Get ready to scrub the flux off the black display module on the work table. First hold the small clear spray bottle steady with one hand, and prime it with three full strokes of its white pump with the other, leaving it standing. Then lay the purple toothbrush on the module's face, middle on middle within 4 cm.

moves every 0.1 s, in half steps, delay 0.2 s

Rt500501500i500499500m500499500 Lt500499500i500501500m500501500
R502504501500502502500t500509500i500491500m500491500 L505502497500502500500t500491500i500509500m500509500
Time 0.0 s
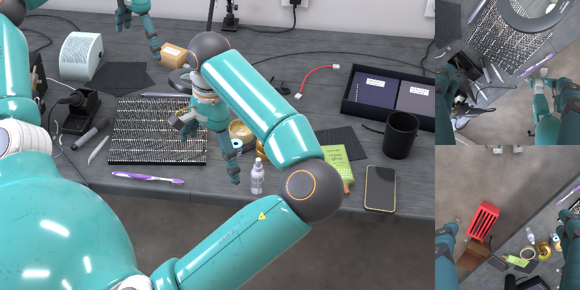C544 R491723473500600500439500580126t500425646i512574647m488574647e528680409 L449726570500600500560500420126t500575645i512426647m488426647e381694552

R508510506501506506500t500512500i500488500m500488500 L511504495500504500500t500488500i500512500m500512500
R516520513503514512500t500511500i500489500m500489500 L524510488502508501500t500489500i500511500m500511500e517502504
R523528517505522519500t500508499i500490499m500490499 L539514482502512501500t500492500i500511500m500511500
R531538523507528527500t500507500i500489500m500489500 L553518474504514501500t500493500i500511500m500511500
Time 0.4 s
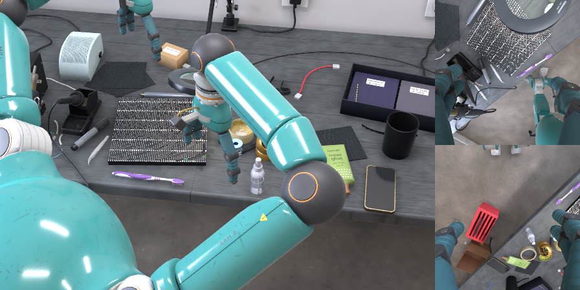C544 R491724473498600501441498581116t500433646i512566647m488566647e529681409 L450727569500600500558500419116t500567646i512434647m488434647e381694552

R538546528508532531500t500506500i500489500m500489500 L562520470504518501500t500494500i500511500m500511500
R540550529508536533500t500506500i500488500m500488500 L564524467504520501500t500494500i500511500m500511500
R538552529508536533500t500507500i500489500m500489500e530546472 L566524467504520499500t500494500i500510500m500510500
R536552528508534533500t500508500i500496500m500496500 L566524467504520499500t500493500i500504500m500504500
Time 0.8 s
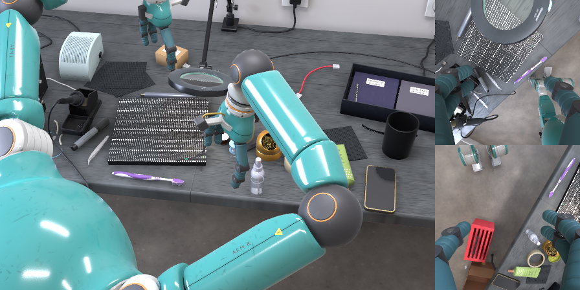C544 R497732478480598507460485591094t500442646i512553647m488553647e536689405 L460731564499600503549503413094t500558646i512447647m488447647e390693553

R538550528508536533500t500508500i500495500m500495500 L564524467504520501500t500492500i500504500m500504500
R538550529508536533500t500509500 L566524469504520501500i500500499m500500499
R538550529508536533500t500499500i500498500m500498500 L566524469504520501500i500507500m500507500
R538552528508536531500t500508499i500490499m500490499 L564522467504520499500t500499500i500501500m500501500e556490486
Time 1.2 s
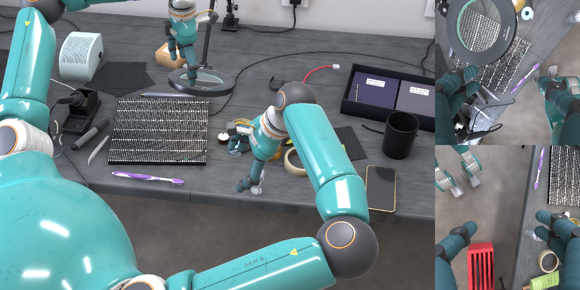C544 R506745486458588523496473596075t500452646i512543647m488543647e542700399 L477737556499600507533507406076t500549646i512455647m488455647e402691552

R536552528508536531500t500502500i500499500m500499500 L564522467504520499500t500497499
R536550528508536533500t500504500 L564522467506520500500t500495500i500503500m500503500
R536552528508536533500 L564526469504518501500t500487499i500510499m500510499
R536552528508536533500e508548483 L566524469504518501500t500499500i500499500m500499500
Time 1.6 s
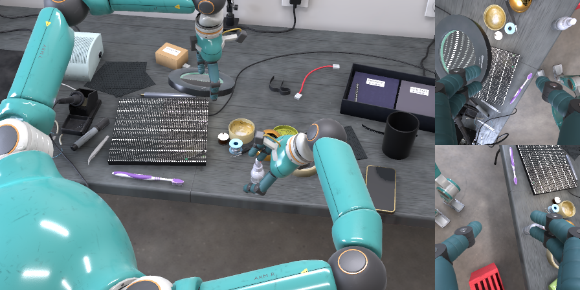C544 R514756493446574541529471591064t500457646i512538647m488538647e546712394 L491742549500599510518510402071t500546646i512458647m488458647e415690549

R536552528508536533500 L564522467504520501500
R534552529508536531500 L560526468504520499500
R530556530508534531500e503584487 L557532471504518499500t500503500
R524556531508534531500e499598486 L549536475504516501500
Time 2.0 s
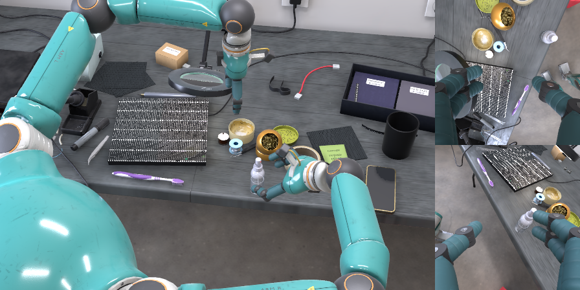C544 R521766499443559558556476579066t500458646i512541647m488541647e548724390 L504746543500599513505513401064t500541646i512460647m488460647e430691545

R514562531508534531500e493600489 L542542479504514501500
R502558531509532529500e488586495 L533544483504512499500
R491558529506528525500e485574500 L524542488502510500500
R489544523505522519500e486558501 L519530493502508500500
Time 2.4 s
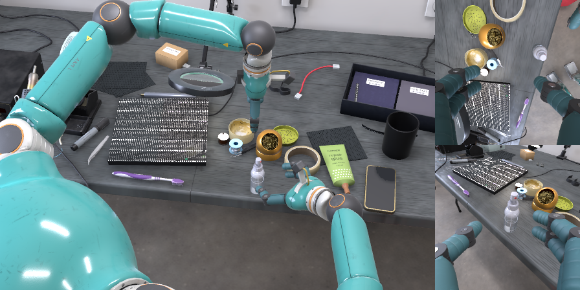C544 R526780507450540577581491558066t500458646i512541647m488541647e548743388 L516756536501599516491516402069t500544646i512457647m488457647e441695540

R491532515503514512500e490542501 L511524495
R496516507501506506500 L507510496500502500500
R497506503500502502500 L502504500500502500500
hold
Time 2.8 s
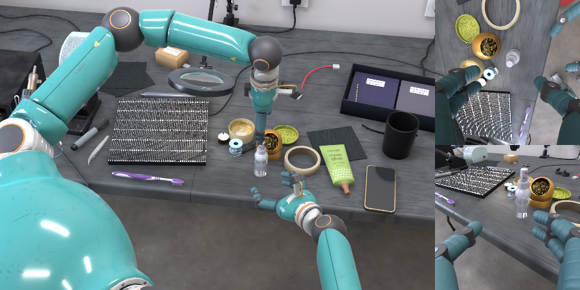C544 R524788512457531584589500546066t500458646i512541647m488541647e545756388 L520762535502598517487518402070t500544646i512457647m488457647e445699539

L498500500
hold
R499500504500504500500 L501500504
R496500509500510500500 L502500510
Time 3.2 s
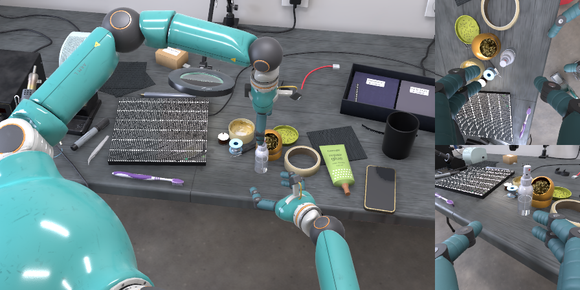C544 R524789512457531585589500545066t500458646i512541647m488541647e545757388 L520762535502598517486518403070t500544646i512457647m488457647e445699539

R494500518500518500500 L503500520
R491500529500528500500 L504500532
R487498536500534500500 L506500540
R487498536500534500500 L508500539
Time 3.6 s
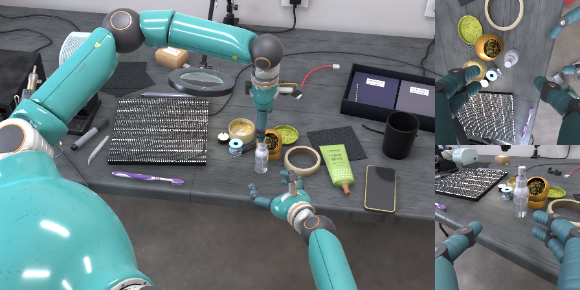C544 R524789514463531588592500538066t500458646i512541647m488541647e546755389 L520762537502598517486518403070t500544646i512457647m488457647e445699539

R490498535500534500500e500412574 L508500539
R494502533500536500500e490436575 L508500539
R495506530500534498500e484452574 L507500535
R496502524500524498500 L504500526
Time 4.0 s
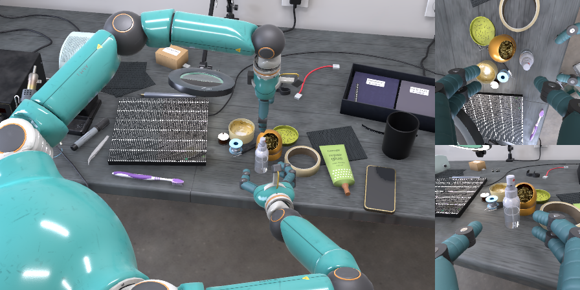C544 R521788523489530595599501511066t500458646i512541647m488541647e547737402 L522762547502598517486517403070t500544646i512457647m488457647e446702540

R497500513498514500500 L502500516
R499500504
R498500500500502500500
hold
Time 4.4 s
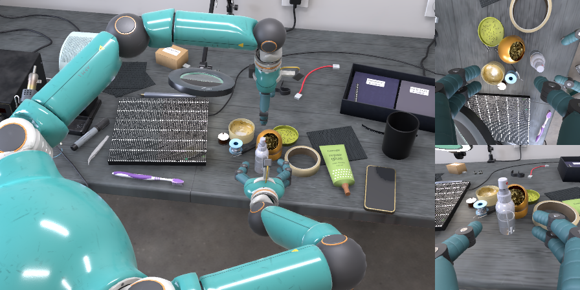C544 R521789527504531595600500495066t500458646i512541647m488541647e544730414 L523762552502598517486517403070t500544646i512457647m488457647e447703540

hold
R500504508t500505500i500495500m500495500 L500502500
R499508519 L500506498
R498514532t500505500i500495500m500495500 L500514498
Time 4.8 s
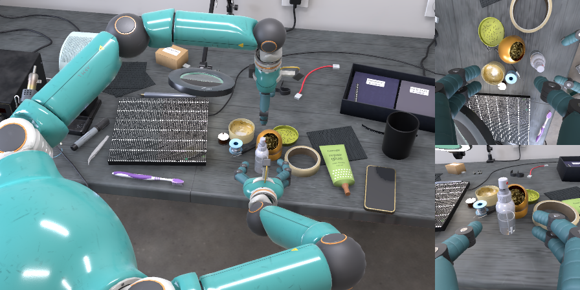C544 R520789527505531595600500495066t500458646i512541647m488541647e544730414 L523762552502598517486518403070t500544646i512457647m488457647e447703540

R498518540t500505500i500495500m500495500 L500518498
R500518541t500505500i500495500m500495500 L499520496
R501514537t500505500i500495500m500495500 L499522496
R500508525t500506500i500495500m500495500 L499520496
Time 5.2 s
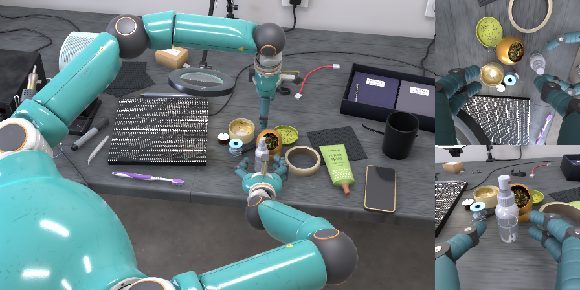C544 R520792535505531595600500495054t500464646i512535647m488535647e542733420 L523765551502598517486518403070t500544646i512457647m488457647e447704540

R499504511t500506500i500495500m500495500 L500518498
Rt500506500i500494500m500494500 L500514498
R500500500t500506500i500494500m500494500 L500510498
Rt500506500i500494500m500494500
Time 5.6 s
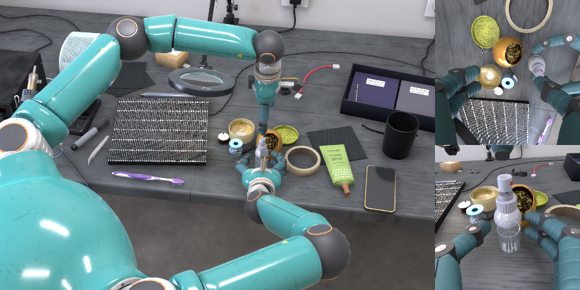C544 R520794539505531595600500495041t500471646i512529647m488529647e540736424 L523770551502598517486518403070t500544646i512457647m488457647e447706541

Rt500506500i500494500m500494500
Rt500506500i500494500m500494500
Rt500502499i500499499m500498499
Rt500506498i500496499m500496499
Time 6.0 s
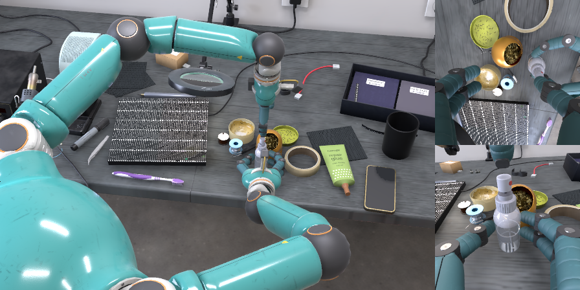C544 R520794539505531595600500495030t500476646i512523647m488523647e540736424 L522771550502598517486518403070t500544646i512457647m488457647e447706541

Rt500510496i500494497m500494497
Rt500512496i500492497m500492497 L500502500
L500514500
Ri500492498m500492498 L498528500
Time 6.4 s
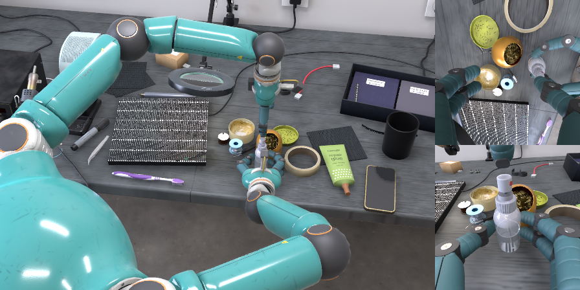C544 R520794539505531595600500495028t500477646i512523647m488523647e540736424 L522771550502598517486518403070t500544646i512457647m488457647e447706541

L500536500
L500540500
L500536502
R500500502 Lt500504501
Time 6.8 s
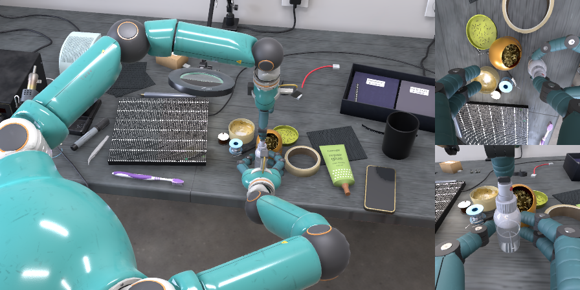C544 R520794539505531595600500495028t500478645i512523646m488523646e540736424 L522774550503599517486517402068t500542645i512457647m488457647e447708542

Lt500505502
Lt500506502
L499528504t500507502
L499514504e501492496
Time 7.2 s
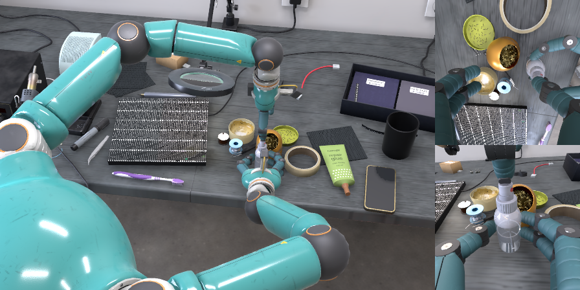C544 R520794539505531595600500495028t500478645i512523647m488523647e540736424 L522775550503599514486515402066t500541644i512457647m488457647e447709542

L499496504t500508502
L500484502
L500480500t500507502
L500484500t500504501
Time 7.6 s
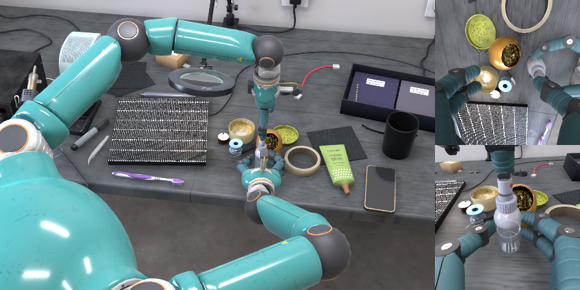C544 R520794539505531595600500495028t500478645i512523647m488523647e540736424 L522773550502599515486515402070t500544646i512457647m488457647e447707541

L500492500t500498500
L500512500t500495499
L500528500
L500536500t500497499
